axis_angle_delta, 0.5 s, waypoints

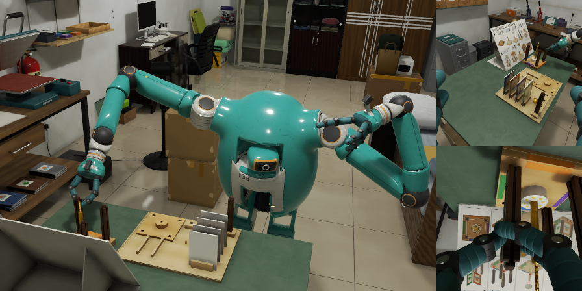R 488 -505 130, 72 3 -70, -13 99 -9, 0, tips 0 -11 144, 12 -7 141, -12 15 147. L 279 247 414, 59 -75 -29, -78 -62 2, 126, tips 0 75 145, 12 -74 147, -12 -74 147. Base. Camera 1492 263 873, -88 -27 -40, -31 95 4

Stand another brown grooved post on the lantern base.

right position: 0.0 0.1 0.6; rotation: 0.77 0.60 -0.24 0.2; gripper: 1.2; thumb: 0.0 -0.7 0.1; index: 0.0 1.3 0.2; middle: 0.0 0.7 0.1
left position: 0.0 0.0 0.0
base: 0.0 0.0 0.0
